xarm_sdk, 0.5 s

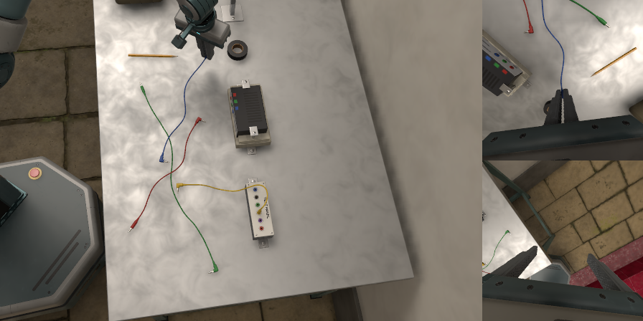R 693 -76 213, 0 0 -100, 0 -100 0, 128. L 362 655 73, 2 16 -99, -100 -9 -3, 6. Camera 748 30 1179, -12 35 -93, 85 53 8
right.set_servo_cartesian([693.5, -76.3, 212.6, 179.9, 0.2, 0.0])
right.set_gripper_position(850)
left.set_servo_cartesian([362.2, 654.8, 72.7, -178.1, 9.2, -84.3])
left.set_gripper_position(39)

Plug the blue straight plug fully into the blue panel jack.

right.set_servo_cartesian([693.3, -75.8, 212.7, 179.9, 0.1, -0.1])
left.set_servo_cartesian([409.5, 601.5, 116.9, -178.0, -27.0, -58.6])
left.set_gripper_position(0)
